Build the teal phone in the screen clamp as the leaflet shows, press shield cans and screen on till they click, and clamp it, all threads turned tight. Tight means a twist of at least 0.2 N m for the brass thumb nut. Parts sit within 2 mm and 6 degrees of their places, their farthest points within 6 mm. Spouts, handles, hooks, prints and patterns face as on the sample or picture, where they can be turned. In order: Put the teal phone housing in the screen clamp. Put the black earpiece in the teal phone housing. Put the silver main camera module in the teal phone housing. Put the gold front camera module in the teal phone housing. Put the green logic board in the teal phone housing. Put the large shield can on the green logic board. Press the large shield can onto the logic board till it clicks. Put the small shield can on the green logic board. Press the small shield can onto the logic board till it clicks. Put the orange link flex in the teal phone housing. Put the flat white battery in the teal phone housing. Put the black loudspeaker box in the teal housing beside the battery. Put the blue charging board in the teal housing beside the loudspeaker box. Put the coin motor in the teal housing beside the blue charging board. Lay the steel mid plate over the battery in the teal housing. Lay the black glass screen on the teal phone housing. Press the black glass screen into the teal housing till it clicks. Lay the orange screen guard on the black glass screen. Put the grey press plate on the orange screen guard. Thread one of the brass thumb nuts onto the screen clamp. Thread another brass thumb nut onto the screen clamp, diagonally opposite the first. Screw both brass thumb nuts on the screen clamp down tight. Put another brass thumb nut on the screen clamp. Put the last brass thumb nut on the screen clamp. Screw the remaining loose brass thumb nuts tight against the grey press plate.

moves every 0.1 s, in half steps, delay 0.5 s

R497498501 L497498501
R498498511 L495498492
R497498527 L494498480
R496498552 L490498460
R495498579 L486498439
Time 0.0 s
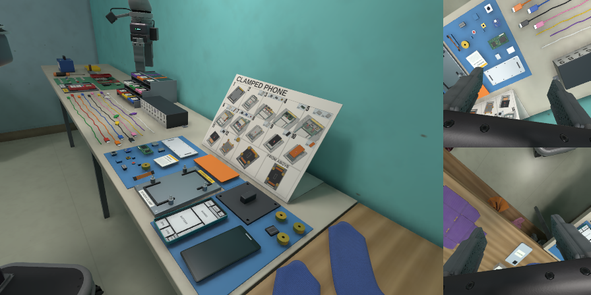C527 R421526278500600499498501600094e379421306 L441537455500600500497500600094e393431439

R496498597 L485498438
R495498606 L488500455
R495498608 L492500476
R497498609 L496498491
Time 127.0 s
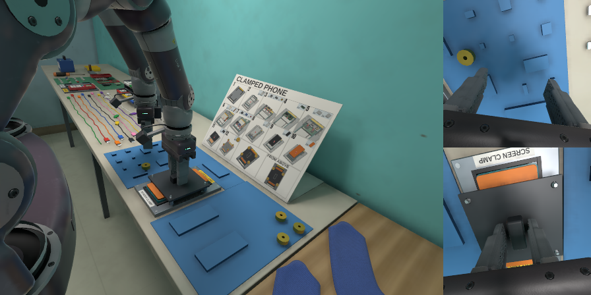C527 R480598386501600500438500578032e466487344 L447593432501600500476500597082e422478400

R556452479500480500504 L506490464500432500474
R579476469500474500500 L505494463500426500500
R592494463500470500500 L506496461500424500500
R595498463500468500500 L507498462498422499500
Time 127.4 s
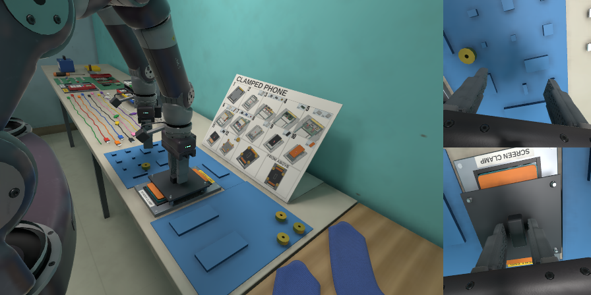C527 R480594386501600500438500578032e466484342 L447592431500600500468500595077e421477399

R593498465500466500500 L505500463498422499500
R595498466499466497500 L503502462500422500500
R595500463499466497500 L505506463500428500500
R596500464499466497500 L504512467500434500500
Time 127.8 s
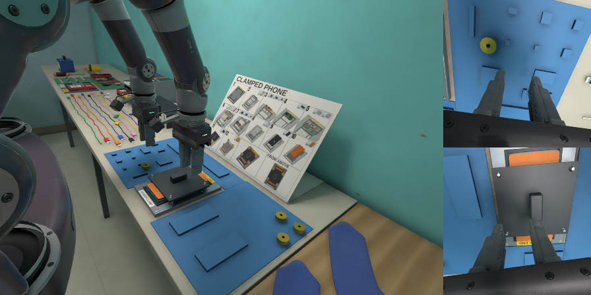C527 R494587381500600500426500567036e473481336 L448590424500600501426499568036e422475394

R596502464499468497500 L503520473498446499500
R595504466501468498500 L501528479498458499500
R587512467501470498500 L500532486500472500500
R576522470499474497500 L501530491501486498500
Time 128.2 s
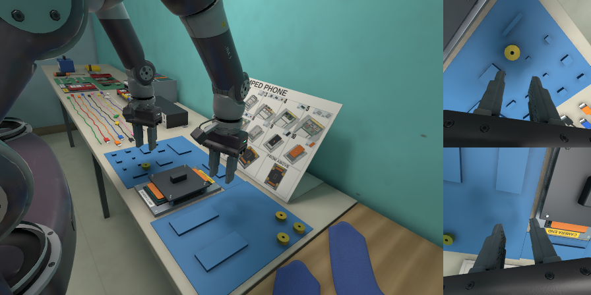C527 R515587373500600500411500546036e484483332 L450591416500600501401500516036e423474390

R559532478499478497500 L500522496501494498500
R543540485499484497500
R525542490499490497500
R511540493
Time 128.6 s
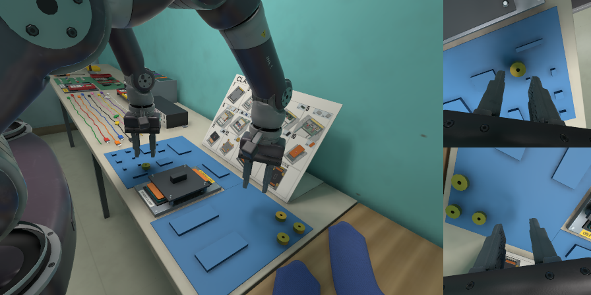C527 R532587366500600500404500527036e493486329 L450595411500600500402500482036e426476390

R504528498
R501512498500500500500
L498500499
R498498499
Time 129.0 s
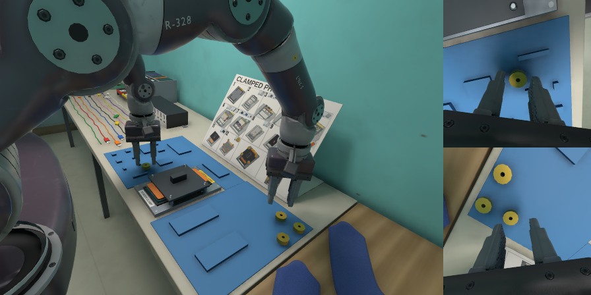C527 R546594361500600500401500510036e501494328 L451600410500600501403500474036e428479391

hold
L498498499
hold
hold
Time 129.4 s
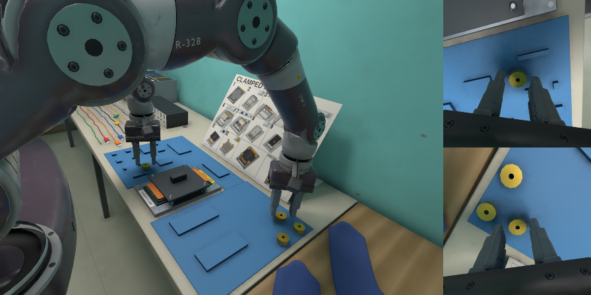C527 R548600360501600500400501508036e504499329 L451600410500600501403500475036e428479391

hold
R497498501
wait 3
R498508499500502500500 L498508499500502500500
R498518499 L498518499
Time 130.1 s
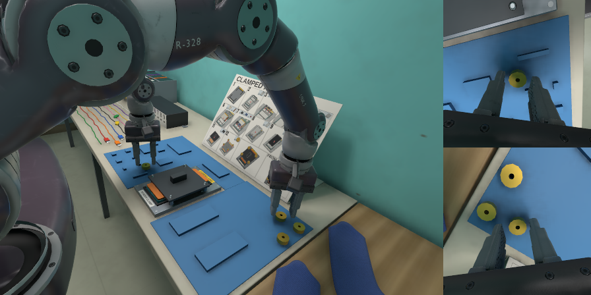C527 R548600360501600500400501508036e504499329 L451600410500600501403500475036e428479391

R498524499500504500500 L498522499500502500500
R498520499 L498520499500502500500
R498510499501502498500 L498512499
R498502499501502498464 L498502499500500500464
hold
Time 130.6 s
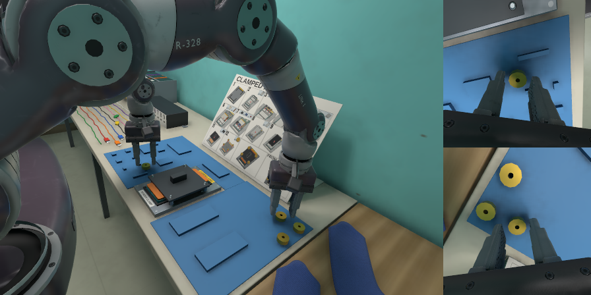C527 R548601361501600500400501509036e504501329 L450602410500600500403500475036e429481392

hold
hold
R498496499 L500496500
R497482498500498500500 L501484498501502498500
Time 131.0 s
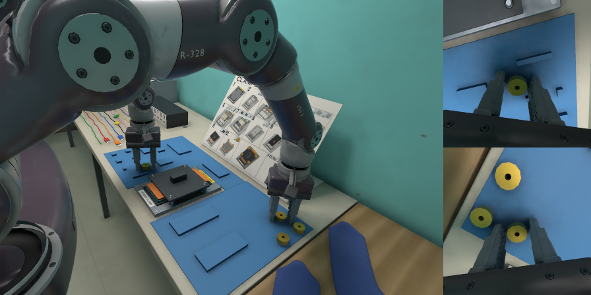C527 R548605361501600500401501511036e504502330 L451605410500600500403500476033e431483393

R491464499500496500500 L506468499501506498500
R468444501500488500500 L522450495500518500500
R444436502499478502500 L543442492499532502500
R421450505499468502500 L560456491500544500500
R409470506499462502500 L570476490500552500500
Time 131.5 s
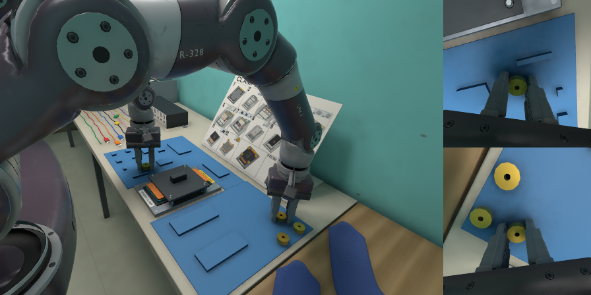C527 R548605361501600500401501511026e504501329 L451605410500600500403500476026e430482393

R403486507499460502500 L575490490498556499500
R400494508499460502500 L577498490498556499500
R399498507501460503500 L567504491499550497500
R399498507501460503500 L555506492501542498500
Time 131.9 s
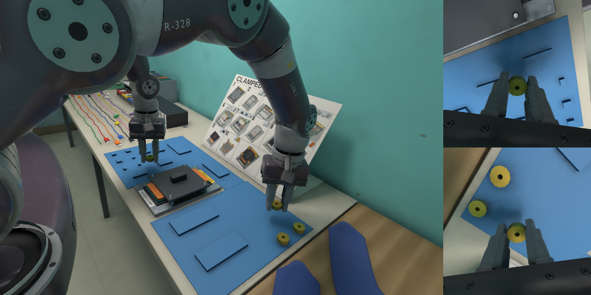C527 R539594361501600500400501499026e496490328 L457595409500600501400500494026e430477388

R399498507500458500500 L539508494501530498500
R400498508500458500500 L525512494500518500500
R399502507499460502500 L511508498498508499500
R401504506501460503500 L503502499
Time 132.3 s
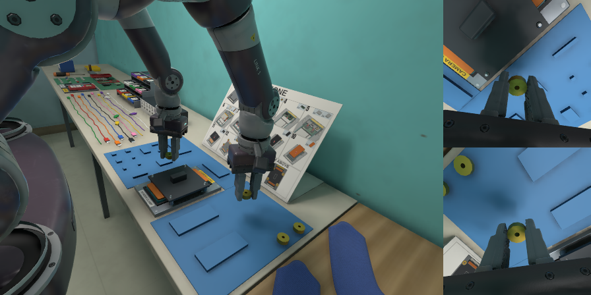C527 R519591363501600500405501470026e485482329 L474593407499600500406499534026e437481386

R414506505501464503500 L498498499501500498500
R431510504501472503500
R451516502499480502500 L498498499
R468520501500488500500
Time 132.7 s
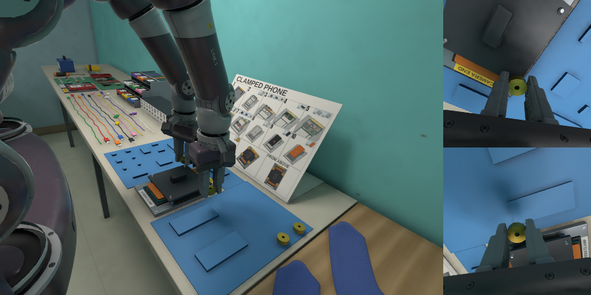C527 R500591365502600500416502446026e476478330 L481595406499600500414499552026e441484385

R485514502
R494504501502498501500
R498498499
hold
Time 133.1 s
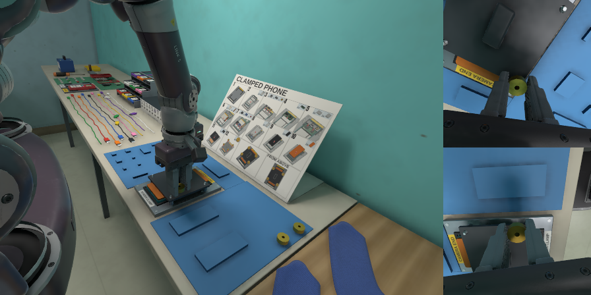C527 R481593367501600500434501425026e466478333 L482595406500600500415500553026e442484385

hold
hold
R498502499 L498502499
R498504499 L497506498
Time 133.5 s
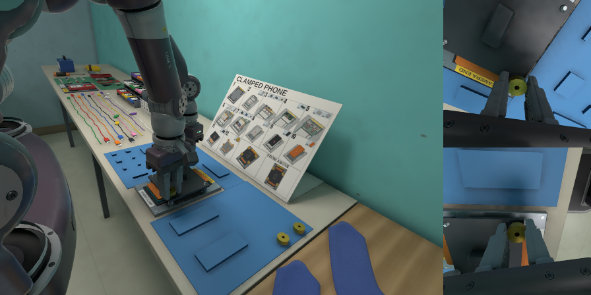C527 R478596368500600500437501423026e465479334 L482596406500600500415500553026e442484385

R499506497 L497506498
R499506497500508500500 L499506497500508500500
R499504497500546500500 L499502497500546500500
R499502497498586499500 L498504499500586500500
R499502497500606500500 L498504499500606500500
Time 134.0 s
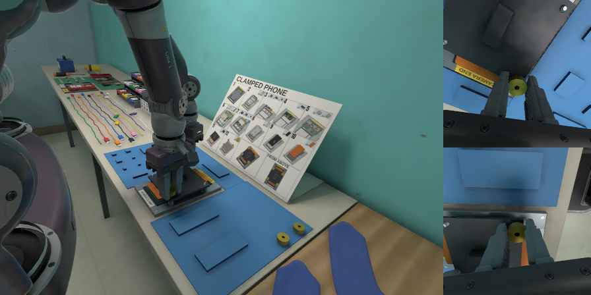C527 R478596368500600501437501423026e465479334 L481596406500600500415500553026e442485386

R499502497500610500500 L498502499500610500500
R499502497499610502500 L501502498500610500500
R499502497500610500500 L501504498500610500500
R499502497500610500500 L501504498500610500500
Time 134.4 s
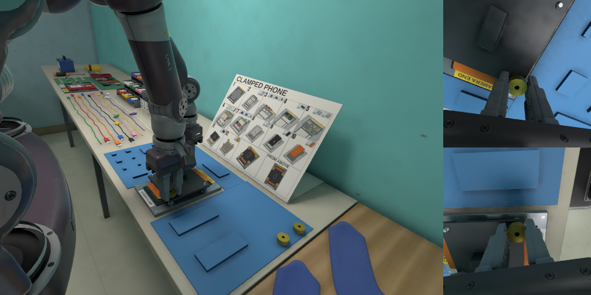C527 R478597368500600501421501439026e465479335 L481597406500600500429500571026e442485386

R499502497500610500500 L501504498500610500500
R499502497500610500500 L499504497500610500500
R499502497502610501500 L499502497500610500500
R499502497502610501500 L499502497500612500500
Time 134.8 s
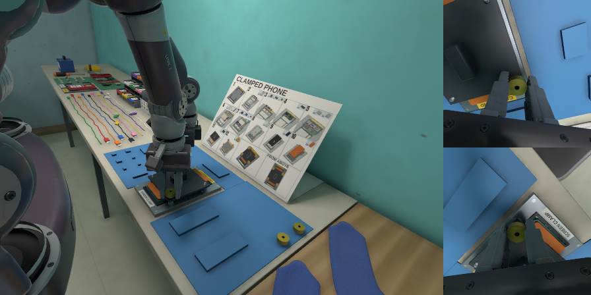C527 R478597368501600500401501516026e465479335 L481597406500600500502500600026e442485386

R499502497500610500500 L500504496500612500500
R499502497500610500500 L500504496500610500500
R499502497502610501500 L500504496500610500500
R499502497502610501500 L500504496500610500500
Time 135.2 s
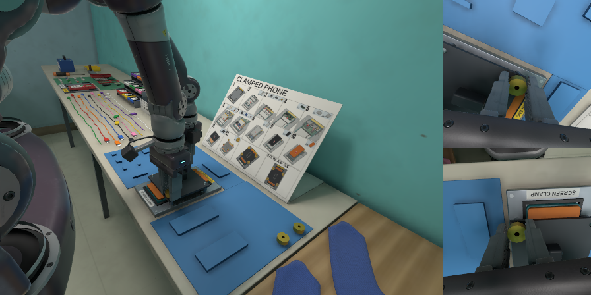C527 R478597368501600500444500583026e465480335 L481597406500600500574500567026e442485386

R499502497500606500500 L500502496500606500500
R499502497500584500500 L500502496500584500500
R499502497500556500500 L500504496500556500500
R499502497500530500500 L498502496500528500500
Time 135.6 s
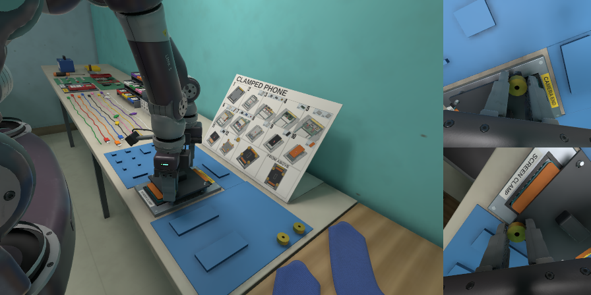C527 R478597368501600500521500598026e465480335 L481597406500600500600500492026e442486386

L498502496500510500500
hold
hold
R499502497500500500510 L499504497500500500510
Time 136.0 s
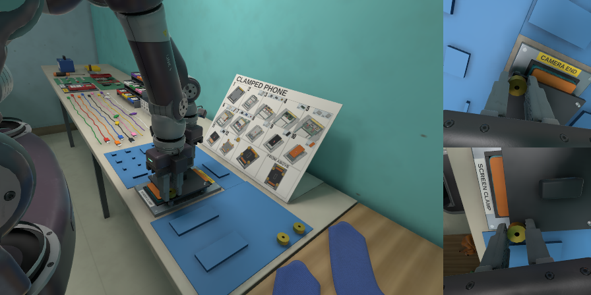C527 R478597368500600500578500563026e466480335 L482597406500600500572500431026e442486386

R499502497500500500509 L499504497500500500509
R499502497
hold
R497498498500474500500 L498496496500474500500
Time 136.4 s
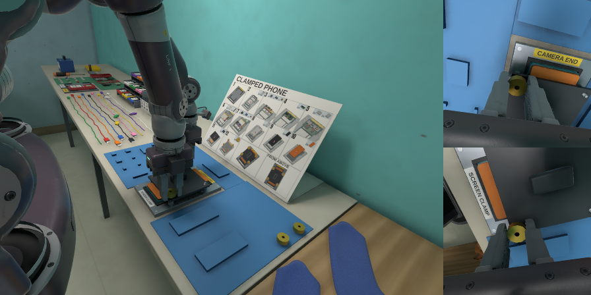C527 R478597368500600500583500556026e465480335 L482597406500600500566500425026e442486386

R498498499500426500500 L498498499500426500500
R498498499500392500500 L498498499500394500500
R498498499500382500500 L498498499500382500500
R498498499500382500500 L498498499500380500500
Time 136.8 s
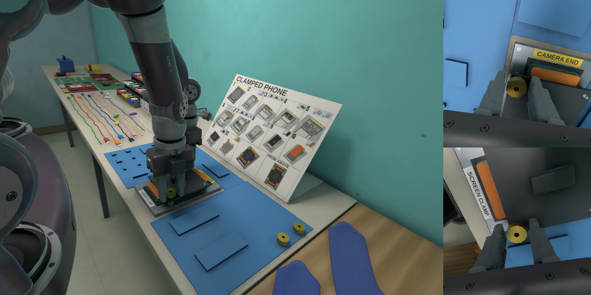C527 R479598367500600500583500556035e466480335 L482598406500600500566500425035e442486386

R498498499500382500500 L498498499500382500500
R498498499500380500500 L499498497500382500500
R500498500500382500500 L501498498500382500500
R501498498500382500500 L500498500500382500500
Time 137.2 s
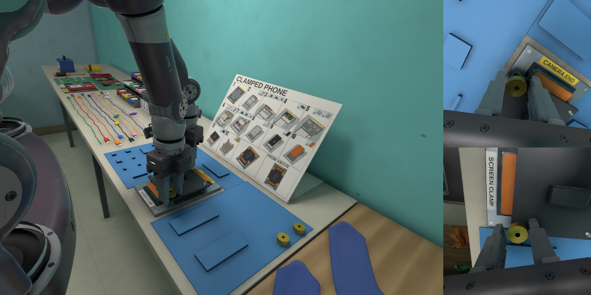C527 R478598367500600500539500592035e465480335 L482598406500600500596500473035e442486386

R499500497500380500500 L498498499500380500500
R498500499500382500500 L498498499500380500500
R498498499500382500500 L499498497500382500500
R498498499500380500500 L499498497500382500500
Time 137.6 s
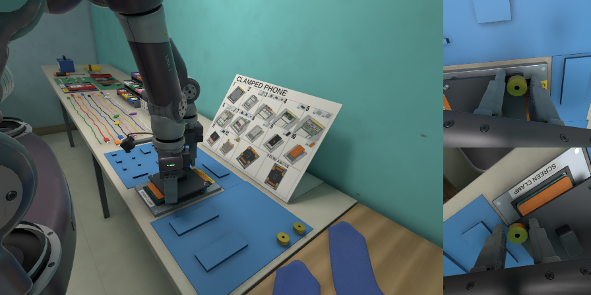C527 R478597368501600500453500588035e465480335 L482597406501600500581500558035e442486386

R499498497500382500500 L498498499500382500500
R499498497500392500500 L498498499500390500500
R498498499500410500500 L498498499500408500500
R498498499500438500465 L498498499500440500465
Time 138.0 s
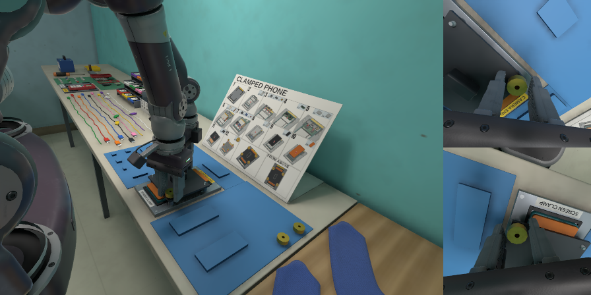C527 R478597368500600500402500519035e465480335 L482597406501600500505500600035e442486386

R498498499500472500500 L500498500500472500500
R499498497
hold
R499498497500526500500 L501498498500528500500
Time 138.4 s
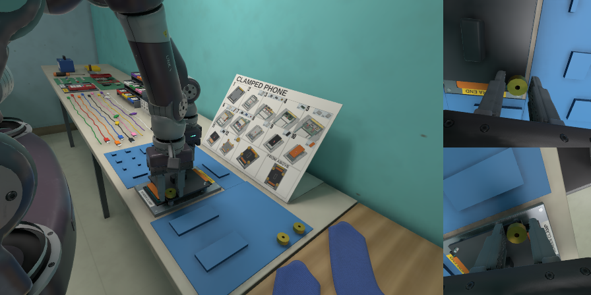C527 R478597367500600500415500447035e465480335 L482597406500600501436500577035e442486386

R499498497500574500500 L501498498500576500500
R499498497500608500500 L501498498498608499500
R499498497500618500500 L501498498498618499500
R499498497500618500500 L499498497500620500500
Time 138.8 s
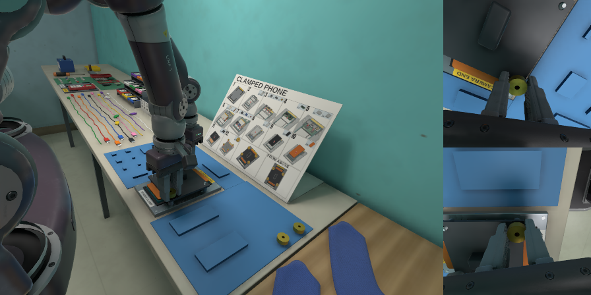C527 R478597368500600500434500425025e465480335 L481597406500600500417500556025e442486386

R499498497500618500500 L499498497501622498500
R498498496500620500500 L499498497501620498500
R498498496500620500500 L499498497500618500500
R498498496500618500500 L499498497500618500500
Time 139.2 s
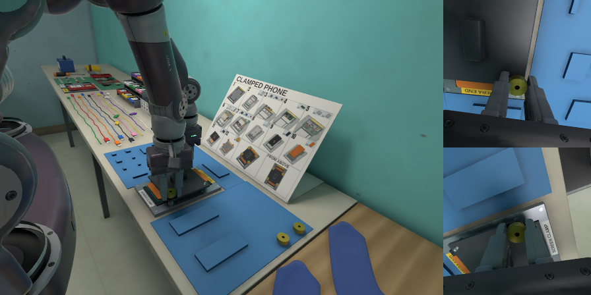C527 R478597368500600501403500474025e465480335 L482597406500600500461500592025e442486386

R498498496500618500500 L501498498500618500500
R498498496500620500500 L501498498500620500500
R497498498500618500500 L501498498501620498500
R497498498500618500500 L501498498501618498500
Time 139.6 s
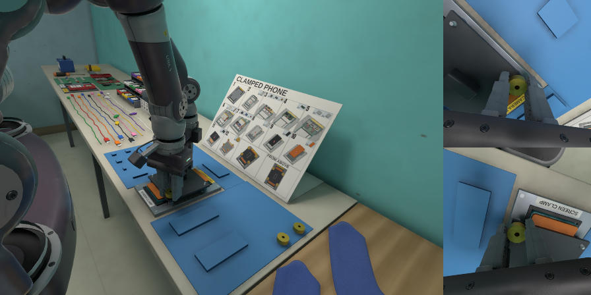C527 R478597368500600501419500559025e465480335 L482597406500600500547500588025e442486386

R497498498500618500500 L501498498500618500500
R497498498500610500500 L501498498500610500500
R498498499502592501500 L501498498501592498500
R498498499502562501500 L501498498499562497500
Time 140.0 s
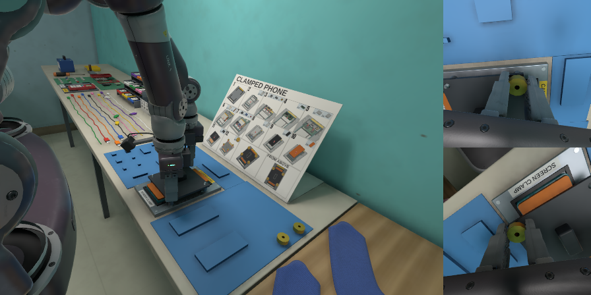C527 R478597368501600500495500600025e465480335 L481597406500600500598500519025e442486386

R498498499500528500500 L501498498500528500500
L501498498500506500500
hold
hold
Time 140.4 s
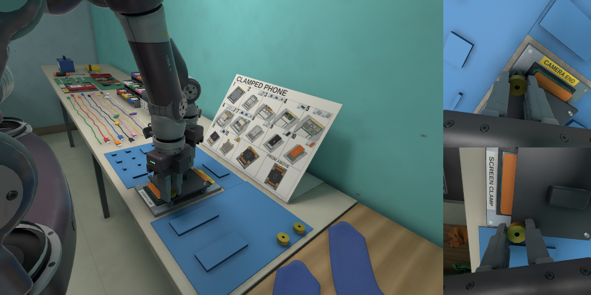C527 R478597368501600500570499571025e465480335 L481597406499600500580501440025e442486386

R498498499500500500510 L499498497500500500511
hold
hold
hold
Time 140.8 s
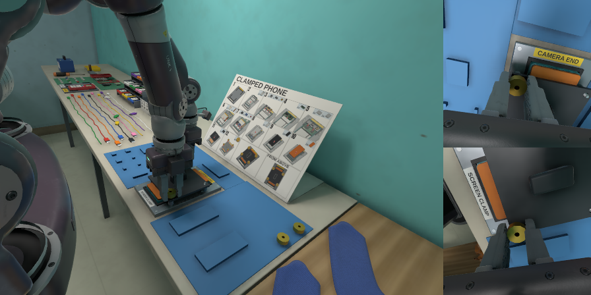C527 R478597368501600500583499556025e465480335 L482597406500600500566500425024e442486386

R498500499500490500500 L498498499500490500500
R498500499500450500500 L498498499501450498500
R499498497500406500500 L500498500501406498500
R499498497500386500500 L498498499500386500500
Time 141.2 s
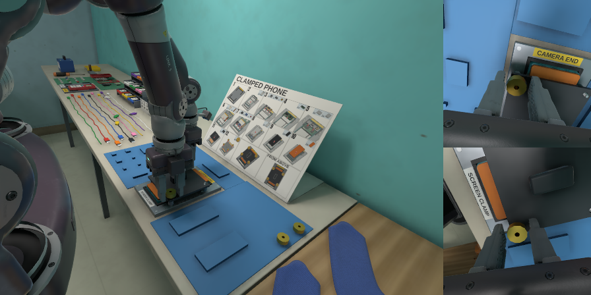C527 R478597368501600500583499555035e465480335 L482597406500600500566500425035e442486386

R498498499500382500500 L499498497500382500500
R498498499500382500500 L499498497500382500500
R498498499500380500500 L498498499500382500500
R499498497500380500500 L498498499500382500500
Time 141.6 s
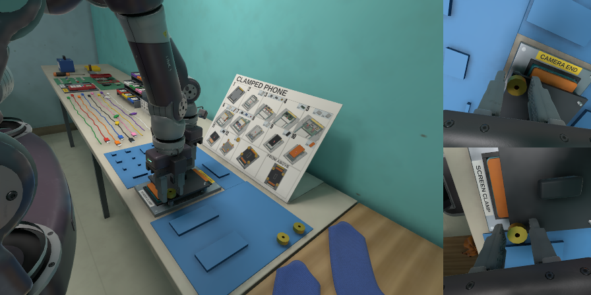C527 R478597368501600500558500582035e465480335 L482597406500600501589500453035e442486386

R499498497500382500500 L498498499500382500500
R500500500500382500500 L501498498500382500500
R500500500500382500500 L501498498500382500500
R498498499500382500500 L498500499500382500500
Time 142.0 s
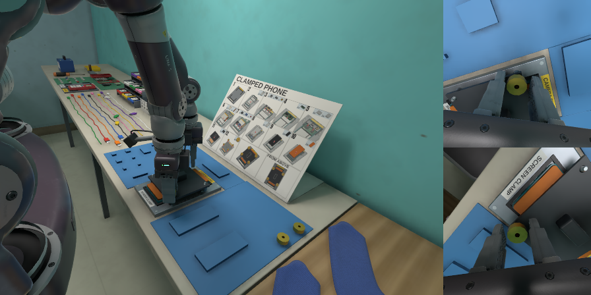C527 R478597368501600500473500596035e465480335 L482597406500600500592500539035e442486386

R499498497500382500500 L498498499500382500500
R499498497500380500500 L498498499500382500500
R498498499500384500500 L499498497500384500500
R498498499501402498500 L498498499500402500500
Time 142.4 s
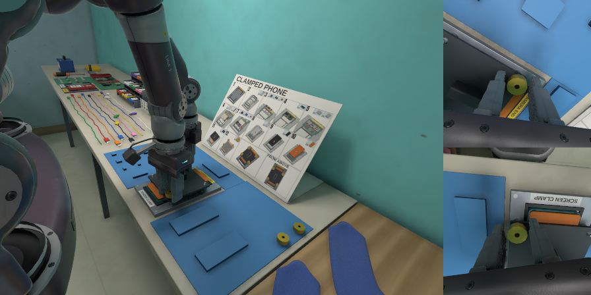C527 R478597368500600501408500540035e465480335 L482597406500600500528500596035e442486386

R498500499501424498465 L498498499500426500465
R499500497500458500500 L498498499500458500500
R499498497498486499500
hold
